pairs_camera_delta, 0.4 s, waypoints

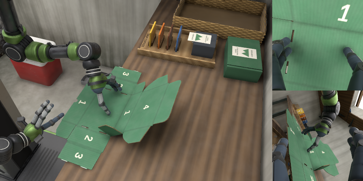R -325 82 1005, 67 -70 24, -5 -36 -93, 126, tips 0 -76 145, 12 74 146, -12 74 147. L -102 40 1095, 47 64 61, -26 76 -60, 114, tips 0 66 145, 12 -65 147, -12 -64 146. Base. Camera 1687, 0 -67 -74

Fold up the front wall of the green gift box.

R: position x=-5 y=+7 z=+16 rotation rx=-0.7 ry=+0.7 rz=+0.0 thumb thumb_x=+0 thumb_y=+0 thumb_z=+0 index index_x=+0 index_y=+0 index_z=+0 middle middle_x=+0 middle_y=+0 middle_z=+0 | L: position x=+1 y=+12 z=+11 rotation rx=+0.9 ry=-1.6 rz=+1.8 grip=-1 thumb thumb_x=+0 thumb_y=+0 thumb_z=+0 middle middle_x=+0 middle_y=+0 middle_z=+0 | base forward=+0 left=+0 turn_left=+0.0
